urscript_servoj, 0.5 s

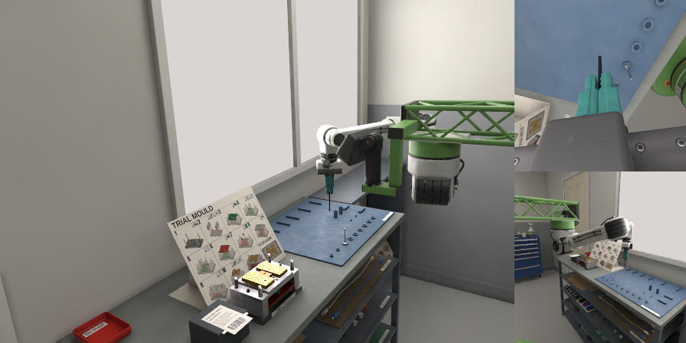R joints 75 108 -83 124 108 -86 108, 747 -150 209, 0 -1 -100, -86 -51 0, 4. Torso joints 386. Base. Camera 59 1229 717, 58 -77 -26, -81 -59 -6
servoj([1.3163, 1.8835, -1.4483, 2.1652, 1.8905, -1.4974, 1.8909])
rq_move(244)
set_torso([0.386])
set_base([0.000, 0.000, 0.0000])

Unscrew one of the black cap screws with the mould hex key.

servoj([1.0397, 1.8782, -1.3966, 2.2840, 1.9139, -1.4997, 2.2931])
rq_move(255)
